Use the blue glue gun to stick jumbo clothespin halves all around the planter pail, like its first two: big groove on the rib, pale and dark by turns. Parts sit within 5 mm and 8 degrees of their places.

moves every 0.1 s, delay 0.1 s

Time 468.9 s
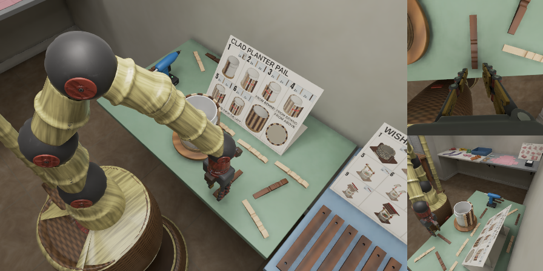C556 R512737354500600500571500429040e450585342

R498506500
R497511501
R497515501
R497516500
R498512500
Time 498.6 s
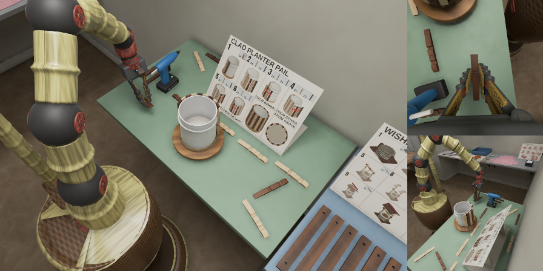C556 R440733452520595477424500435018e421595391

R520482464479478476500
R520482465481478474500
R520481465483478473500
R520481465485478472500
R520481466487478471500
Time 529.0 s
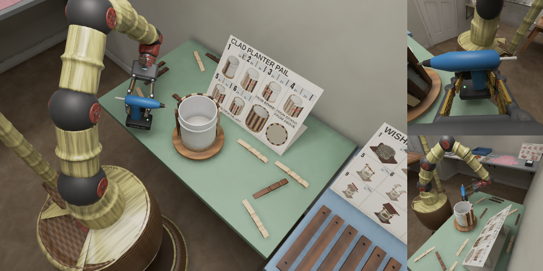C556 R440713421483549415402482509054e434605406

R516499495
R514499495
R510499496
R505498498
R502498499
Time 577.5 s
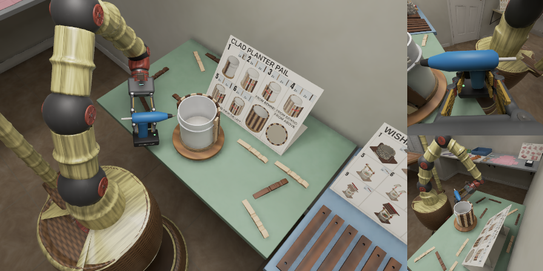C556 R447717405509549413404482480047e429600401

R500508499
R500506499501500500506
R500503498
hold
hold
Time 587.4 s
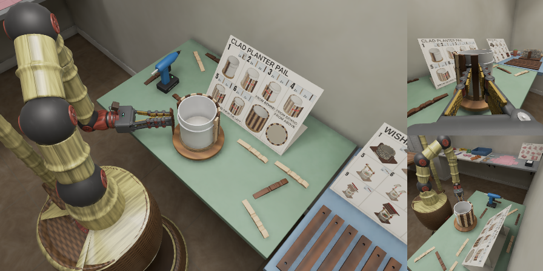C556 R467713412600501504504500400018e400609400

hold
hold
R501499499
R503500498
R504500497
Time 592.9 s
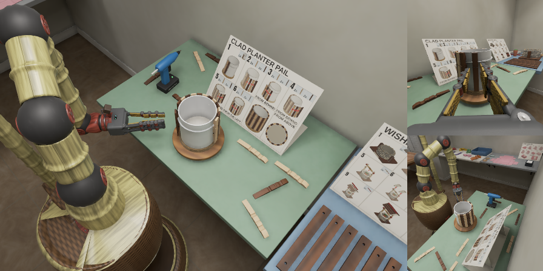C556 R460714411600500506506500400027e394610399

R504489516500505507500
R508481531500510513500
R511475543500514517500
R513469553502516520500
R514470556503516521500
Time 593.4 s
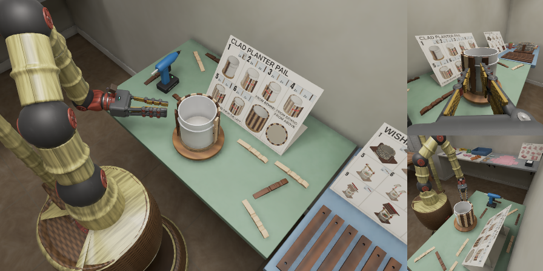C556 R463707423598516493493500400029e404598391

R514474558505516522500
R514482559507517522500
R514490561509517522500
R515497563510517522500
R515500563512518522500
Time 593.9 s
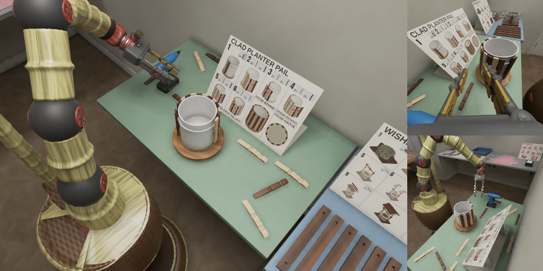C556 R470696455577555468461500408040e417594394

R515501563513518521500
R515500563515518520500
R515501564517518519500
R514503563518518518500
R514508562518518516500
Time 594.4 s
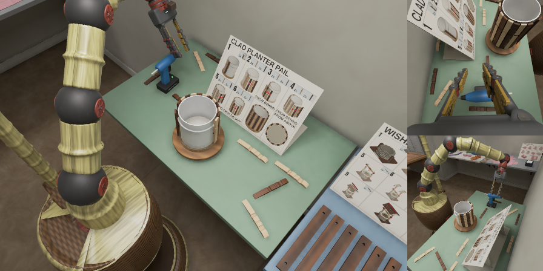C556 R478696486542583464435500424040e432609413

R513518558518517514500
R512530553518515512500
R510541549518514510500
R509546547517514509500
R509549546517514508500
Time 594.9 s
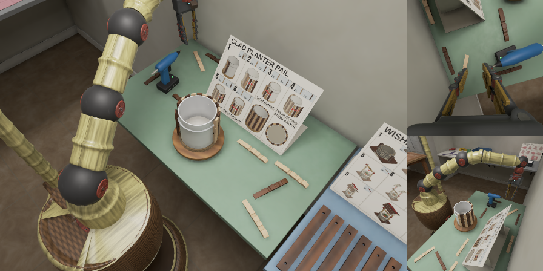C556 R486707521507599488414500449040e447633428

R509549544517513507500
R507546536514511505500
R504541526511508503500
R500531514506505502500
R498520504503502501500
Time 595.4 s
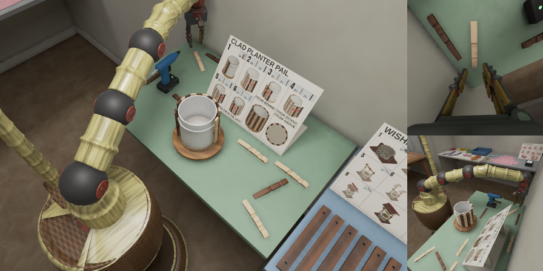C556 R491731542496599512405500468040e455653435

R497510499
hold
hold
hold
hold
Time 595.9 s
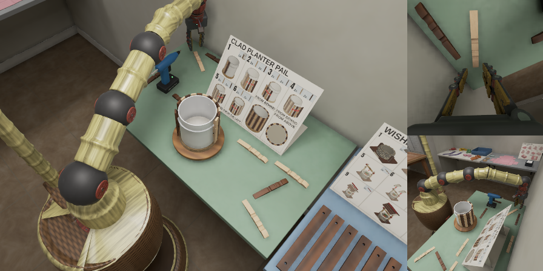C556 R490736544495599515405500469040e456655436

hold
R499499496
R498498495
hold
hold
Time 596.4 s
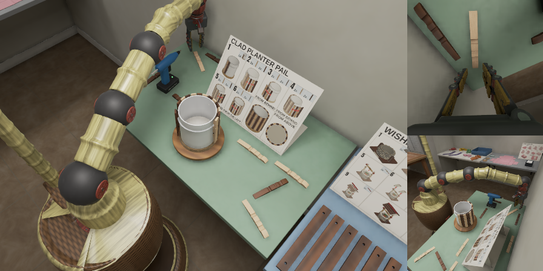C556 R490737544495599515405500469040e455655436

hold
hold
R500504499500500500490
R500509500
R499515500
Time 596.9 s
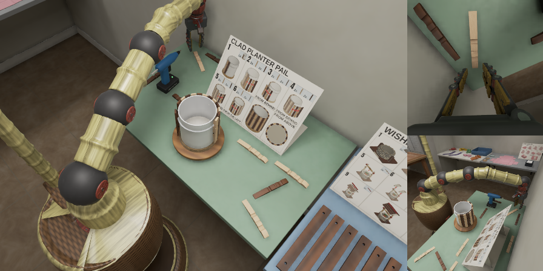C556 R490737544495599515405500469040e455655436

R499515501
R499513500
R499508499
hold
R499500497
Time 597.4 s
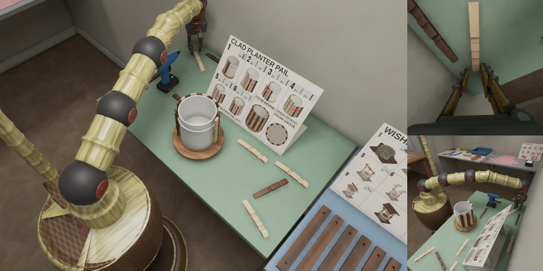C556 R490745546495599515405500469030e456661437

hold
R499499497500500500487
hold
hold
hold
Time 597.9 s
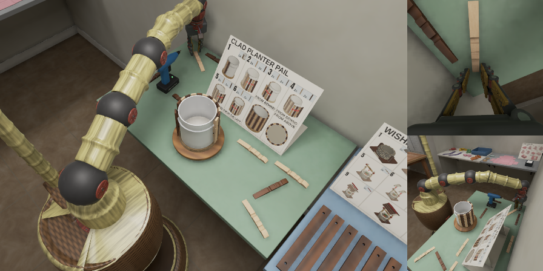C556 R490745546495599514405500469030e456662438

hold
hold
hold
hold
R500491496
R499482494
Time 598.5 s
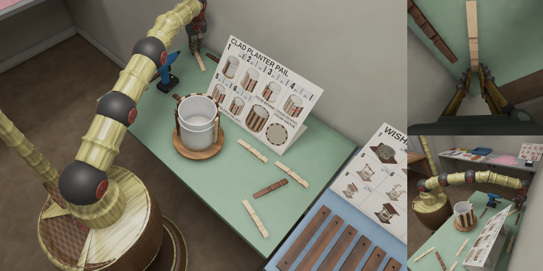C556 R490745546495599514405500469019e456662438

R497467490
R493454486
R487442483
R482438481
R480437479
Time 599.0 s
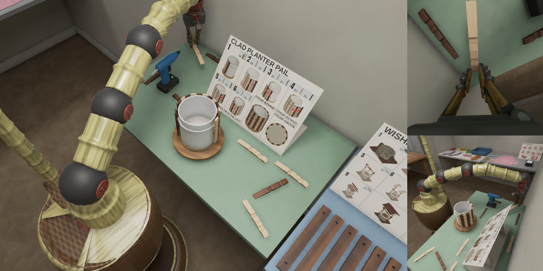C556 R487728541495599515405500469019e453645432

R479436479
R479435479
R479435479
R479438478500500500500
R477443477502499501500
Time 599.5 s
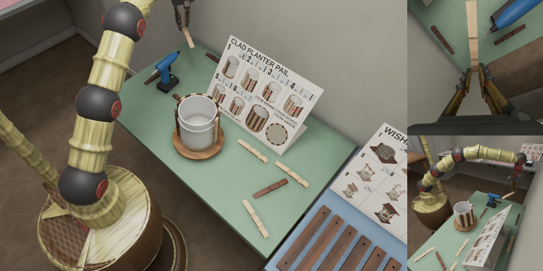C556 R477695531495599515405500469019e446621420

R473458475506498503500
R470473472510498504500
R467484469512497505500
R465490467515497506500
R463496465516496507500
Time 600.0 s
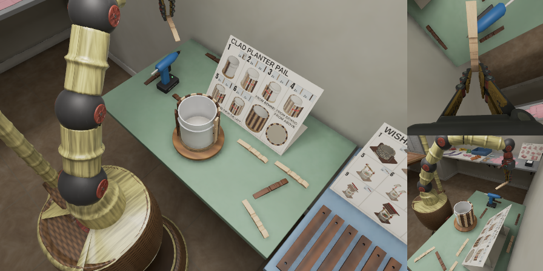C556 R462677518491595528406501466019e437598398

R459499461518496508500
R454499458520495510500e483474441
R455508458520495510500e485482449
R461520462519496509500e490492464
R467535468516496508500
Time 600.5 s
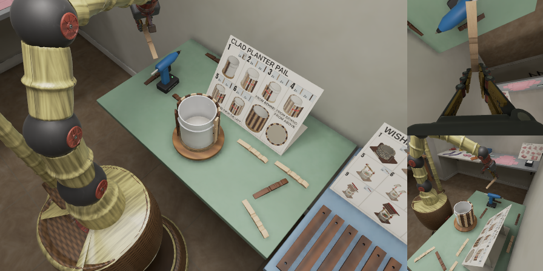C556 R440677499475578558408500460019e427583367

R471544473514496507500
R475546477514497508500
R482541482517498509500
R487534486520498510500
R493530490525498513500
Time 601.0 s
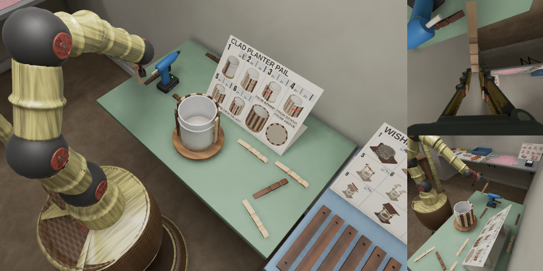C556 R425699485463555575410500456019e426589362

R498528494531499516500
R503522497531501515500
R504515497524501512500
R502506497515501507500
R500501497507500503500
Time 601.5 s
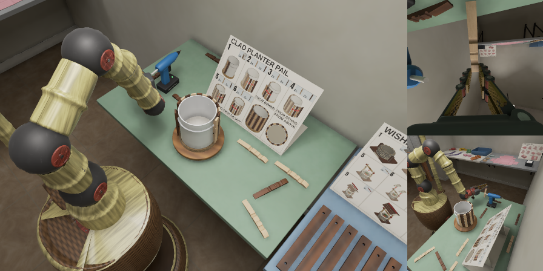C556 R424713483455507589411500455019e437613380

R500498498503500501500
hold
hold
R501501499
R501505498
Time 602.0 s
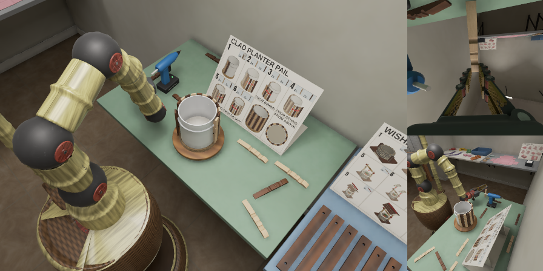C556 R424713482455500589411500455019e439617384

R503508495499500499500
R505508490497500499500
R508506484495500498500
R510506478491500496500
R512507475488500494500
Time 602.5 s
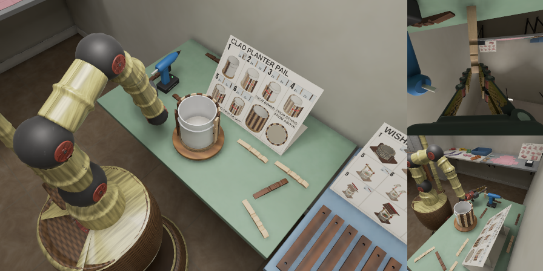C556 R427717479455504589411500455019e440617383

R512509473485500492500
R512512474483500491500
R511513476482500491500
R509516479482500491500
R509517483482500491500
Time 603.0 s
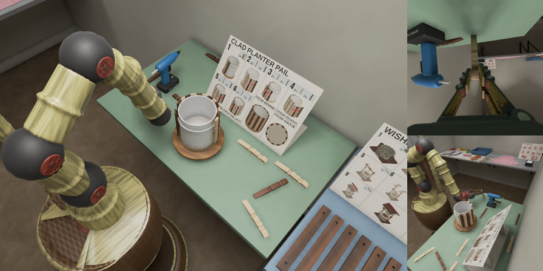C556 R432721467457528586411501455019e438606370

R507518486482500491500
R505517488482500491500
R504516489482500491500
R504516490483500491500
R504515493483500492500
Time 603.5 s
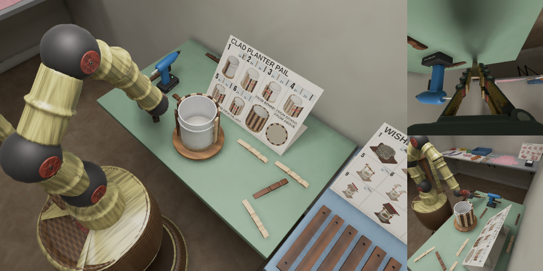C556 R436731460464560572411500455019e434598366

R502513495483500492500
R501512497483500491500
R501511497483500491500
R500509498483500492500
R500508499483500492500
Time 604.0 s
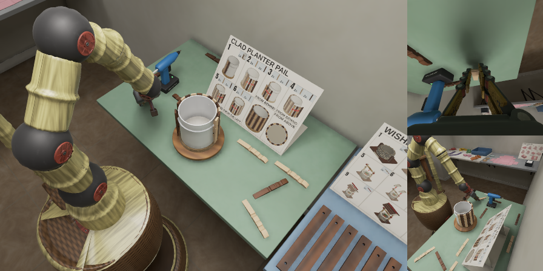C556 R438740457476585547411500455019e432593372

R499507500484500492500
R499506500485500492500
R499505500486500493500
R499505500487500493500
R500503499490500494513
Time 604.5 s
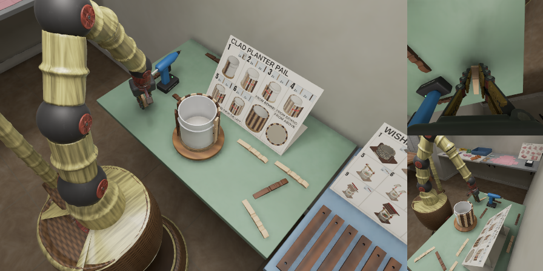C556 R437744458489597522411500455019e430590385

R501501499
R500500498498500499500
hold
R500498498
hold
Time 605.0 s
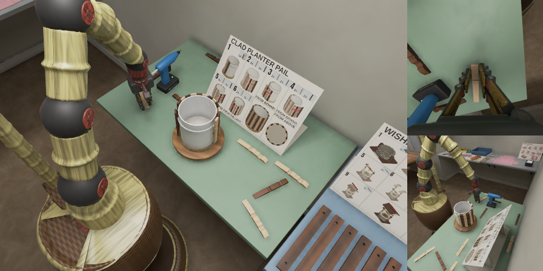C556 R437745458494599512411500455022e428591390

hold
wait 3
R501498500
R501498501
hold
hold
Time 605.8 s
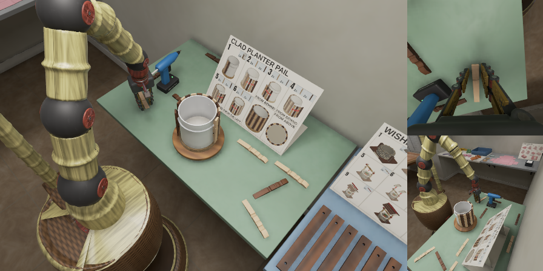C556 R437745458494599512411500455032e428591390

R500497499
R500491498
R499484497499499500540
R492474495494497497540
R484469495486494492540
R479469506475490485540
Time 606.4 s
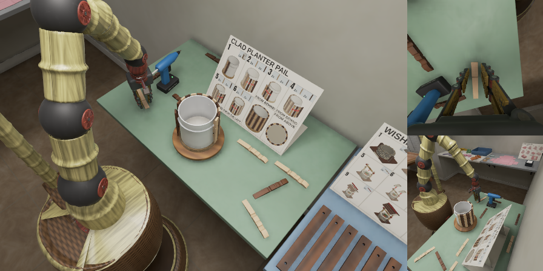C556 R436739457495599509412500453032e427589386

R480473519468487479540
R490478533467486476540
R500481541470487476539
R509483545474488477500
R516484549477488478500
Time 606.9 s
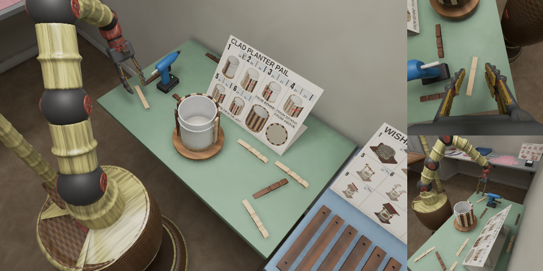C556 R429726469531588463424500435058e413603409

R522485552480489479500
R526488553484491481500
R526491546488493484500
R521493533492495488500
R513495519496496492500
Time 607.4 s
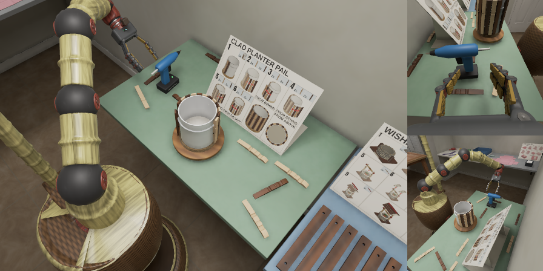C556 R440720496562557446435499424080e407638436

R506496507
hold
hold
hold
hold
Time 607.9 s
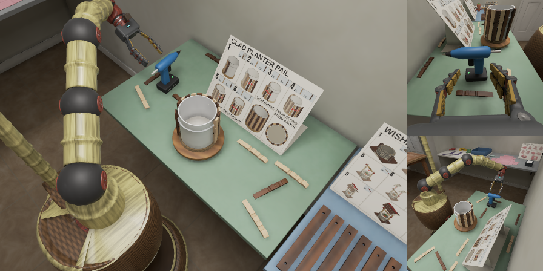C556 R444718502568550447438500422080e406646440

R503502495
R507504491500499500500
R514509485
R519512481500498500500
R523515479
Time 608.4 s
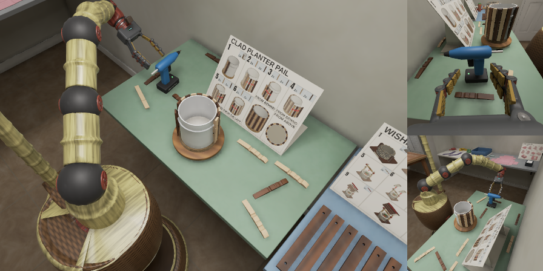C556 R447721499569550447439501421080e408643439

R523515480
R521514482
R518511485
R511506490
R506503493
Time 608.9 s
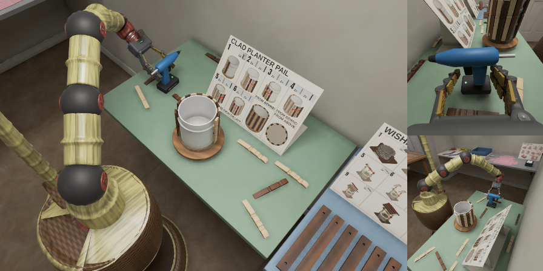C556 R458729490569550448440500420080e413638436

R503500496
hold
R500498499
R500498499500499500482
hold
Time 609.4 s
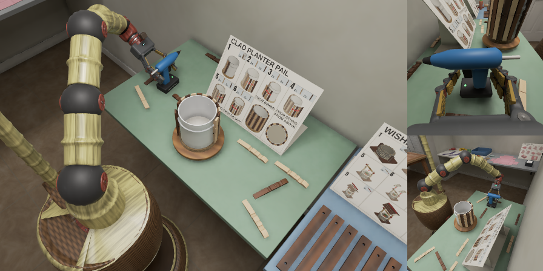C556 R460731488569550448440500420080e414637436

hold
hold
hold
hold
R500498498500500500491
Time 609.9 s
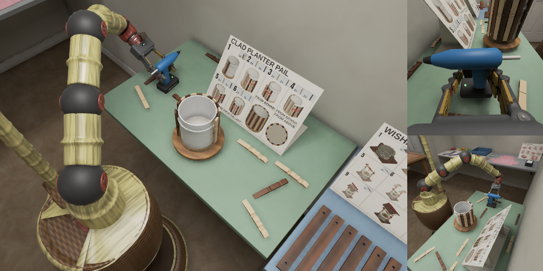C556 R460731488570550448441500420062e414637436

hold
hold
hold
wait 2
R500494499
R499490498500501500500
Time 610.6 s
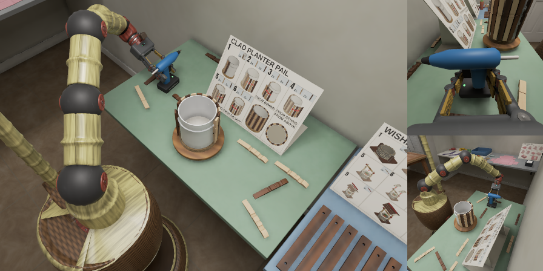C556 R460731488570550448441500420054e414637436

R498483492500503501500
R495480483500507501500
R492481470499512501500
R488485458498517502500
R486488452497520502500
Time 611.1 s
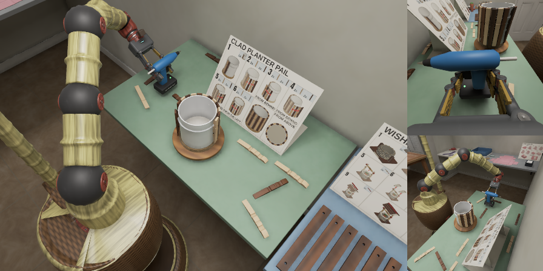C556 R457724480562550440431498428054e415632433

R486488450497521503500
R486489449497522503500
R485488449498522503500
R484488449498522503500
R484488450498522504500
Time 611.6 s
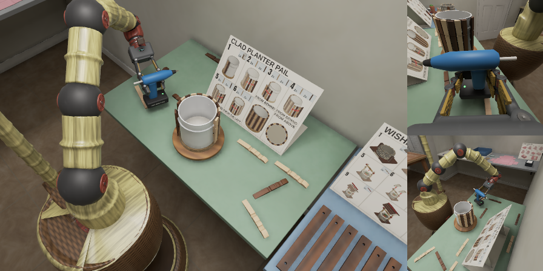C556 R450719454533550420410492458054e421622426

R485489450499523504500
R485489451499523504500
R485489451499521504500
R486489455499519503500
R490491466500515502500
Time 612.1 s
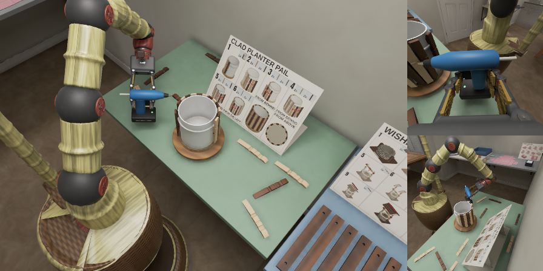C556 R442714429497550413401485494054e429609414

R493494478500511502500
R496496490
R499498496
hold
hold
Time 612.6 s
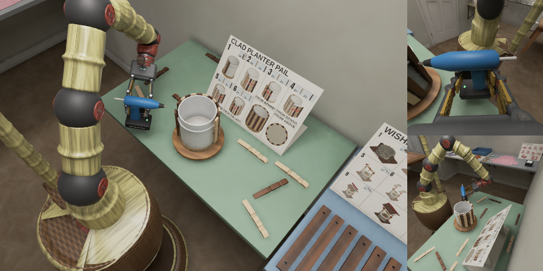C556 R439713421485550414402483507054e433604407

hold
R504498497
R508498497
R513498496
R515498495
